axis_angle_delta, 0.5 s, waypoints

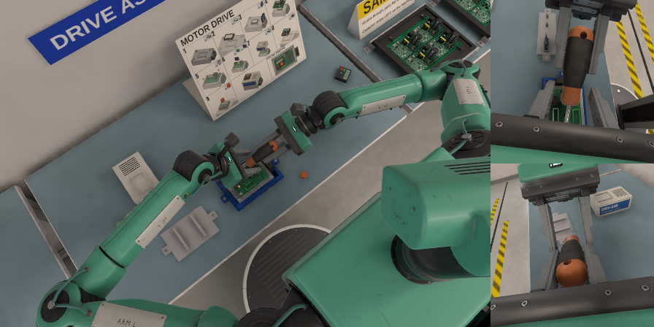R 414 -32 187, 16 89 -43, 98 -18 0, 33. L 420 8 174, -13 -72 -68, -98 18 0, 48. Base. Camera 174 228 1064, 27 -22 -94, -62 -79 1

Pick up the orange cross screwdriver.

right position: 0.0 0.0 0.0; rotation: 0.77 -0.64 -0.02 0.2; gripper: 1.2
left position: 0.3 1.7 2.9; rotation: -0.07 -0.39 -0.92 0.1
base: 0.0 0.0 0.0
